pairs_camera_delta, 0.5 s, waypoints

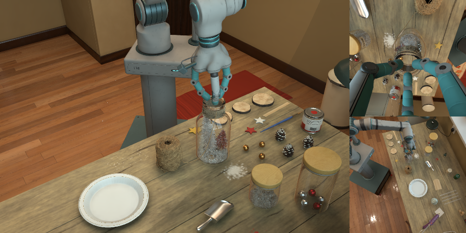R 122 -64 1160, 13 80 58, -9 -58 81, 24, tips 0 -22 179, 19 11 179, -19 11 179. Camera 889, -4 -80 -59

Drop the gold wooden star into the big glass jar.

position x=-24 y=-51 z=+23 rotation rx=+0.1 ry=+1.3 rz=+2.2 grip=+25 thumb thumb_x=+0 thumb_y=-13 thumb_z=+1 index index_x=+11 index_y=+7 index_z=+0 middle middle_x=-11 middle_y=+6 middle_z=+0
